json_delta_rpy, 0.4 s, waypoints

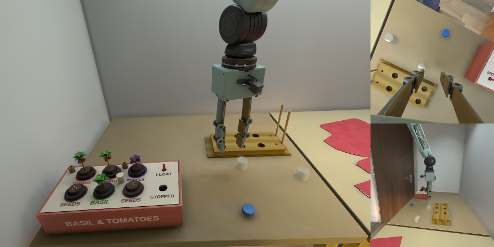R 467 -653 114, 1 1 -100, 95 31 1, 58. Base. Camera 606 -108 487, 1 -88 -48, -100 1 -4

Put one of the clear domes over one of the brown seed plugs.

{"arm": {"position": {"x": -45.7, "y": -8.6, "z": -29.4}, "rotation": {"roll": -0.4, "pitch": 0.9, "yaw": -2.8}}}
